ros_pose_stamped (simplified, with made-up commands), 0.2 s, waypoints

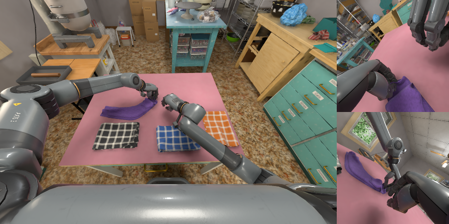R 531 12 185, 39 30 -87, 68 55 49, 6, tips 17 36 124, 25 58 125, 6 58 125, -14 59 121. L 639 103 133, -2 1 -100, -69 72 2, 0, tips 17 -46 119, 25 -59 125, 6 -58 124, -13 -54 121. Base. Head 0 54. Camera 122 -1 694, 58 0 -81, 0 -100 0
right_pose: {position: {x: 0.5309, y: 0.0125, z: 0.1847}, orientation: {x: 0.420, y: 0.871, z: 0.225, w: 0.115}}
right_gripper: {position: 0.0059}
right_thumb: {thumb_x: 0.0166, thumb_y: 0.0358, thumb_z: 0.1237}
right_index: {index_x: 0.0245, index_y: 0.0582, index_z: 0.1247}
right_middle: {middle_x: 0.0056, middle_y: 0.0583, middle_z: 0.1245}
right_ring: {ring_x: -0.0136, ring_y: 0.0589, ring_z: 0.1213}
left_pose: {position: {x: 0.6392, y: 0.1028, z: 0.1328}, orientation: {x: 0.374, y: -0.927, z: -0.008, w: 0.005}}
left_gripper: {position: 0.0000}
left_thumb: {thumb_x: 0.0172, thumb_y: -0.0464, thumb_z: 0.1192}
left_index: {index_x: 0.0246, index_y: -0.0591, index_z: 0.1245}
left_middle: {middle_x: 0.0056, middle_y: -0.0583, middle_z: 0.1238}
left_ring: {ring_x: -0.0132, ring_y: -0.0543, ring_z: 0.1212}
base: {forward: 0.0000, left: 0.0000, turn_left: 0.000}
head: {pan: -0.001, tilt: 0.949}

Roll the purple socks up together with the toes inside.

right_pose: {position: {x: 0.5313, y: 0.0128, z: 0.1845}, orientation: {x: 0.421, y: 0.872, z: 0.224, w: 0.115}}
right_gripper: {position: 0.0064}
right_thumb: {thumb_x: 0.0166, thumb_y: 0.0359, thumb_z: 0.1240}
right_index: {index_x: 0.0242, index_y: 0.0578, index_z: 0.1251}
right_middle: {middle_x: 0.0056, middle_y: 0.0585, middle_z: 0.1246}
right_ring: {ring_x: -0.0140, ring_y: 0.0590, ring_z: 0.1213}
left_pose: {position: {x: 0.6366, y: 0.1056, z: 0.1276}, orientation: {x: 0.373, y: -0.928, z: -0.014, w: 0.007}}
left_thumb: {thumb_x: 0.0211, thumb_y: -0.0674, thumb_z: 0.1083}
left_index: {index_x: 0.0226, index_y: -0.0380, index_z: 0.1156}
left_middle: {middle_x: 0.0056, middle_y: -0.0482, middle_z: 0.1200}
left_ring: {ring_x: -0.0132, ring_y: -0.0520, ring_z: 0.1212}
base: {forward: -0.0001, left: 0.0000, turn_left: 0.000}
head: {pan: -0.001, tilt: 0.946}
